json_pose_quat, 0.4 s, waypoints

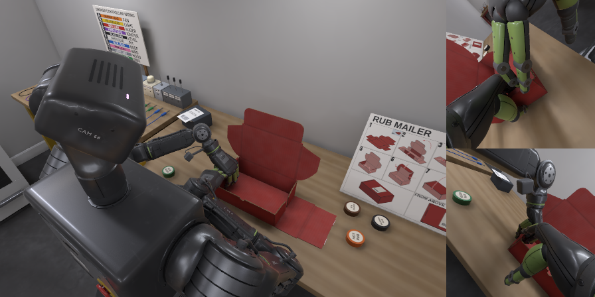R 361 99 77, 23 8 -97, 91 34 25, 96, tips 15 -12 123, 21 106 124, 4 107 125, -12 107 122, -28 104 102. L 464 111 21, 4 3 -100, -1 100 3, 4, tips 15 -35 124, 21 -54 125, 5 -54 125, -12 -54 121, -27 -55 109. Base. Camera -102 -349 797, 60 49 -64, 59 -80 -6
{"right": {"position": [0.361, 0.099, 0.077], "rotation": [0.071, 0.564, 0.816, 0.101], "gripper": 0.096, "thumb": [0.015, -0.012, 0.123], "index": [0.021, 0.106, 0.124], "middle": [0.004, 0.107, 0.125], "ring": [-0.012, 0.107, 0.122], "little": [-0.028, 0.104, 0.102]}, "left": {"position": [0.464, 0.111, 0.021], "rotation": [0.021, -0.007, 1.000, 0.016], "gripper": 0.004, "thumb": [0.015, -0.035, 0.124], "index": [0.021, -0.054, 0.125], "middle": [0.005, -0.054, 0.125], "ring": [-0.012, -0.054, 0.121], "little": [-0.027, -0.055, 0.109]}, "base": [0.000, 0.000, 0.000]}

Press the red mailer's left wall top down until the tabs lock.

{"right": {"position": [0.358, 0.097, 0.061], "rotation": [0.051, 0.566, 0.820, 0.071], "gripper": 0.089, "index": [0.022, 0.106, 0.124], "middle": [0.005, 0.091, 0.128], "ring": [-0.012, 0.108, 0.121]}, "left": {"position": [0.464, 0.113, 0.018], "rotation": [0.019, -0.007, 1.000, 0.017], "gripper": 0.096, "thumb": [0.015, 0.032, 0.110], "index": [0.022, -0.128, 0.108], "middle": [0.004, -0.126, 0.112], "ring": [-0.013, -0.121, 0.112], "little": [-0.033, -0.112, 0.097]}}
